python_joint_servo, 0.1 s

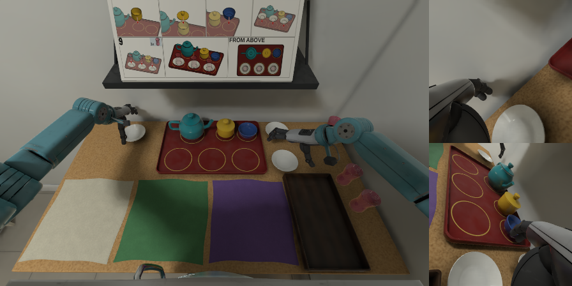R joints 34 45 -37 86 70 -55 -31, 509 -266 62, 2 1 -100, 67 74 2, 96, tips 15 -36 107, 21 130 107, 4 130 108. L joints 51 33 -45 56 42 -46 15, 638 341 51, 2 0 -100, -100 0 -2, 96, tips 15 33 110, 21 -127 110, 4 -127 111. Torso joints 365. Base. Head 0 52. Camera 125 0 614, 61 0 -79, 0 -100 0
right.servo_j([0.597, 0.783, -0.649, 1.508, 1.229, -0.957, -0.548])
right.gripper.move(0.096)
right.move_thumb(0.015, -0.036, 0.107)
right.move_index(0.021, 0.130, 0.107)
right.move_middle(0.004, 0.130, 0.108)
left.servo_j([0.892, 0.568, -0.780, 0.969, 0.734, -0.799, 0.260])
left.gripper.move(0.096)
left.move_thumb(0.015, 0.033, 0.110)
left.move_index(0.021, -0.127, 0.110)
left.move_middle(0.004, -0.127, 0.111)
torso.move(0.365)
base.move(0.000, 0.000, 0.000)
head.move(0.001, 0.909)

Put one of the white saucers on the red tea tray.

right.servo_j([0.597, 0.783, -0.649, 1.507, 1.230, -0.957, -0.550])
right.move_thumb(0.015, -0.036, 0.106)
left.servo_j([0.925, 0.514, -0.786, 0.841, 0.764, -0.763, 0.191])
left.move_thumb(0.015, 0.023, 0.118)
left.move_index(0.021, -0.115, 0.119)
left.move_middle(0.004, -0.116, 0.120)
